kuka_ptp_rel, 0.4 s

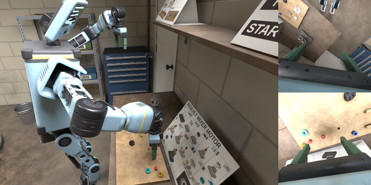R joints 60 94 -77 105 86 -65 44, 293 -556 916, 0 0 -100, 53 85 1, 95. L joints 121 7 -73 71 -74 115 -109, 431 11 1317, 0 0 -100, 0 100 0, 110. Torso joints 513. Base. Camera -54 -992 1547, 46 74 -48, 84 -54 -2

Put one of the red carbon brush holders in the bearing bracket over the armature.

R: PTP_REL {A1 -0.82, A2 -0.10, A3 -0.76, A4 -0.89, A5 -0.03, A6 1.61, A7 -0.75}
L: PTP_REL {A1 0.01, A2 -0.01, A3 0.01, A4 0.05, A5 0.02, A6 0.00, A7 0.07}
